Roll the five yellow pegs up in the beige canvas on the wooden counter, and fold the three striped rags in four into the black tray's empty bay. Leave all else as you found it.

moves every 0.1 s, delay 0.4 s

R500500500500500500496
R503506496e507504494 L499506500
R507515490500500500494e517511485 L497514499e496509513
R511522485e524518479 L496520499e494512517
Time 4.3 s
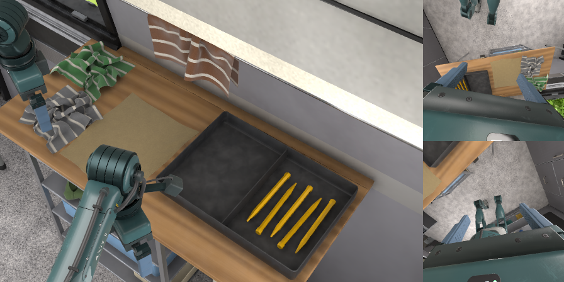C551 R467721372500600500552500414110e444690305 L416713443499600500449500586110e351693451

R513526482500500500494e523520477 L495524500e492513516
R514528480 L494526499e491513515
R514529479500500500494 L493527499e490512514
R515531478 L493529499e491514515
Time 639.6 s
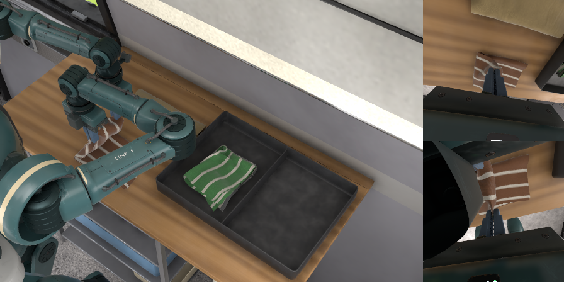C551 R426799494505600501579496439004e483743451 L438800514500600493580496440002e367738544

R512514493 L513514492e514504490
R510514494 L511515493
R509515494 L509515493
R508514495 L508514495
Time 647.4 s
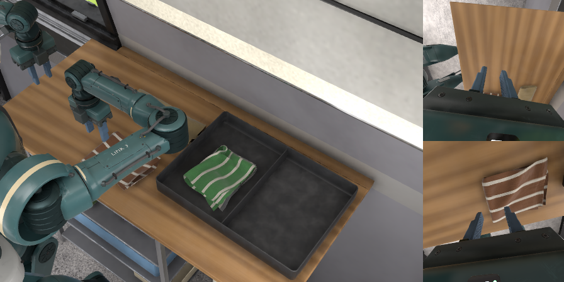C551 R426805504505600496579493439047e479745457 L384788540500600500570500571030e310732551

R500501500
R502507499
R504513499
R504518499
R503520499
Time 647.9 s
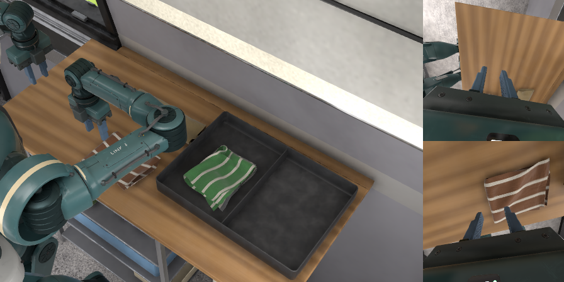C551 R425806505505600496579493439047e478745458 L382788540500600500567500574030e308732550

R503521499
R503521499
R502520500
R501516500
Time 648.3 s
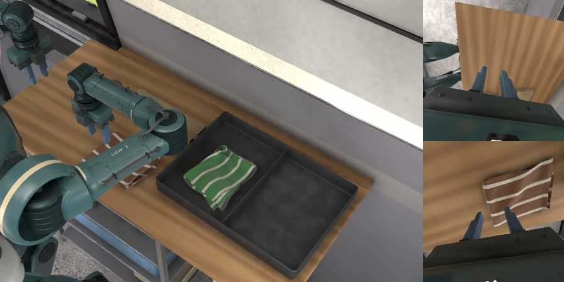C551 R426811505505600496579493439047e479748457 L382788540500600500567500574030e308732550

R500509500
R500503500
hold
hold
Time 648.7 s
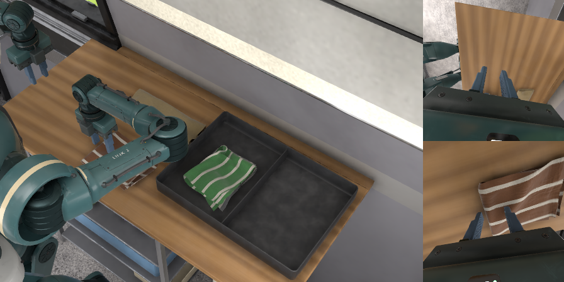C551 R427819504505600495579493439047e479753456 L382788540500600500567500574030e308732550

R500501500
R500502500
R500503500
R500504500
R501504499
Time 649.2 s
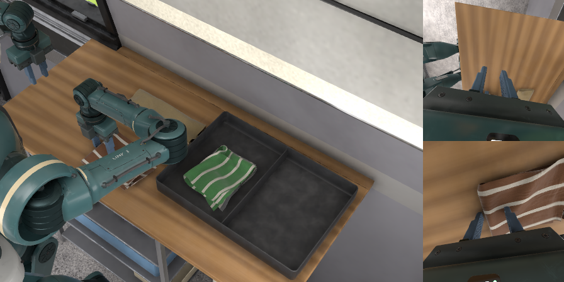C551 R427822504505600496579493439047e478754456 L382788540500600500567500574030e308732550

hold
hold
hold
hold
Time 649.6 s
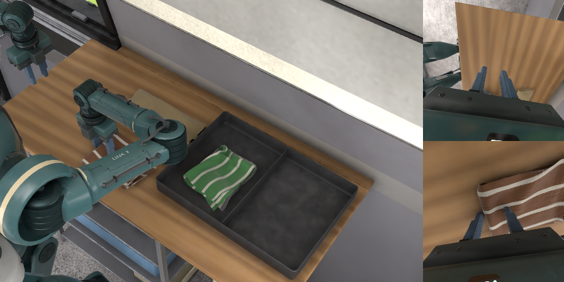C551 R427823505505600496579493439047e478754456 L382788540501600500567499574030e308732550

hold
R501504499500500499495
hold
R503504498499500499493
R504503497498500499500
R503503497498500499492
R503503497499500498500
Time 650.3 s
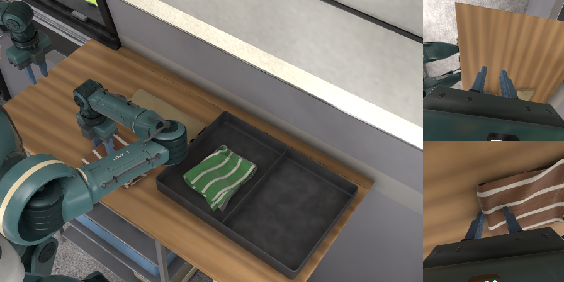C551 R427823505505600497579494439043e478754456 L382788540501600500567500574030e308732550

R502503498499500498495
R503504498
R503504497498500498494
R504503497
